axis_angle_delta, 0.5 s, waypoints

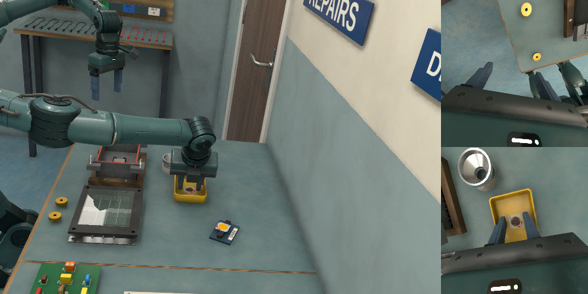R 639 -179 19, 4 42 -91, 99 -11 0, 35. L 420 165 127, 0 -1 -100, -62 -79 1, 88. Base. Camera 456 -1119 623, 23 86 -45, 97 -19 13

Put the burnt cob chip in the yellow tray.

right position: 0.1 0.0 5.6; rotation: -0.61 0.72 -0.32 0.1; gripper: 3.5
left position: 0.1 0.0 0.0
base: 0.0 0.0 0.0
